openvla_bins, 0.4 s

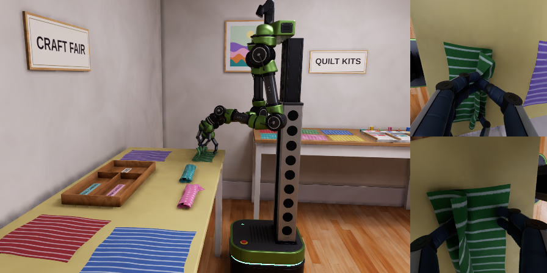R 22 98 2272, 1 98 18, 98 2 -19, 65, tips 0 -41 145, 12 41 147, -12 41 147. L -18 50 2102, -21 96 19, -96 -24 13, 0, tips 0 6 146, 12 -6 147, -12 -6 147. Base. Camera 1326, 1 -98 -18

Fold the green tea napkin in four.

126 121 129 129 127 132 104 128 135 128 128 121 128 128 121 127 128 128 128 128 128 128 1 128 128 128 128 128 128 128 128 128 128 128 128
